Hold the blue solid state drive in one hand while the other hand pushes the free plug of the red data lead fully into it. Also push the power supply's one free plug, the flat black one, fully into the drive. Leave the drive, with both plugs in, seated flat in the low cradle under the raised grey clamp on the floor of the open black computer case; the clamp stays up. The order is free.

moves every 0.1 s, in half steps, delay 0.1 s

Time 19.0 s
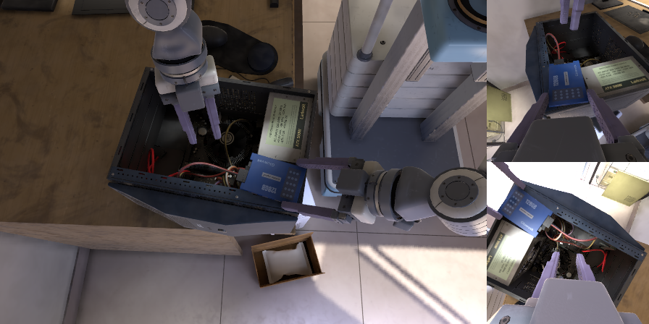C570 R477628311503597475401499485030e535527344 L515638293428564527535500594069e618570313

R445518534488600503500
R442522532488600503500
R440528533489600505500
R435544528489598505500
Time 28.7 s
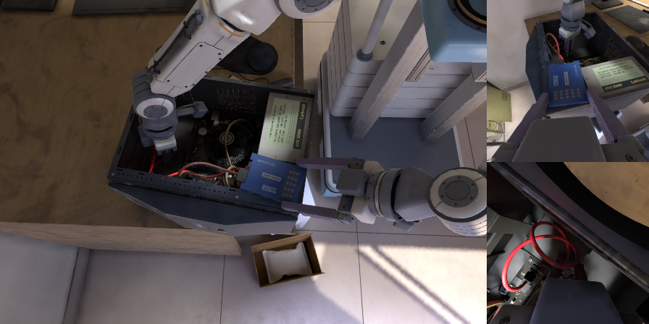C570 R447678320483598493463500593013e515572339 L515638293428564527535500594069e618570313

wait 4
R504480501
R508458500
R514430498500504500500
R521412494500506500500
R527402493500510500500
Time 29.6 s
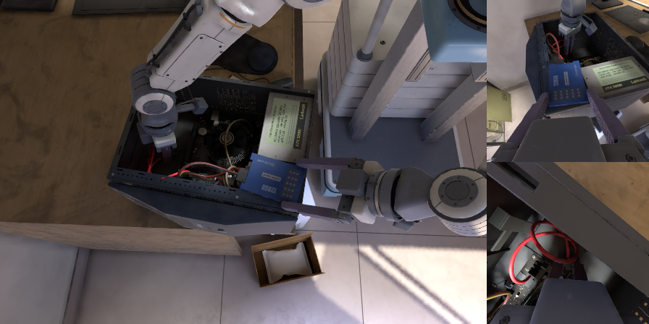C570 R448673320482598493463500593013e516566339 L515638293428564527535500594069e618570313

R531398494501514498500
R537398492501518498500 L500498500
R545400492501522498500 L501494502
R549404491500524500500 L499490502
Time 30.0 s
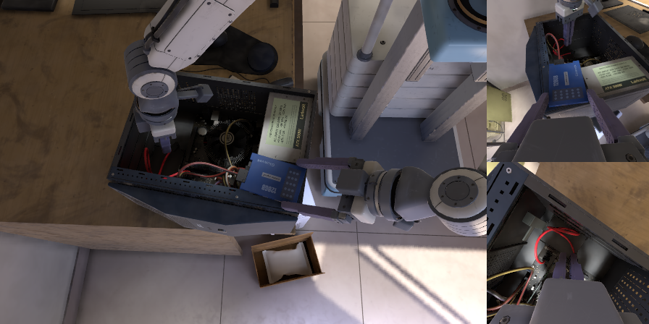C570 R452658319482598494470500595000e521552339 L515638293428564527535500594069e618570313

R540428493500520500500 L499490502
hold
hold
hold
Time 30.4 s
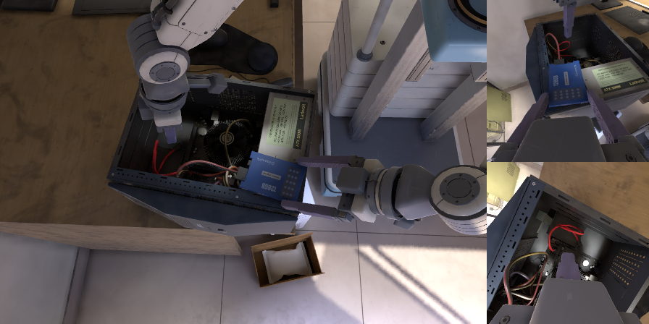C570 R458646318481598496480500598000e527540338 L515637293428564527535500594069e618570313

hold
R500502500500498500522
R493512506500490500500
R489524511501478502500
